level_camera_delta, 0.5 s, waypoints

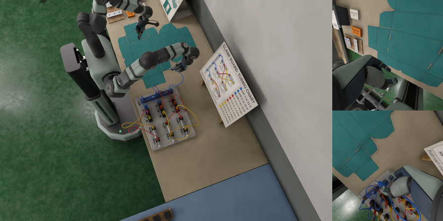R -8 1402 782, -86 46 -23, 42 88 21, 3, tips 13 29 104, 13 51 105, 6 38 55, -8 36 48. L -239 1418 1040, -33 66 -67, 27 -62 -74, 13, tips 13 -22 104, 13 -58 106, 5 -37 62, -9 -34 56. Base. Camera 2408, -4 94 34, 100 4 0

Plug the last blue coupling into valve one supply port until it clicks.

R500495449441533475497t501506499i501495499m500500500r500499499 L500500499500500500501t500500500i500500500m500500500r500500500 B500500500
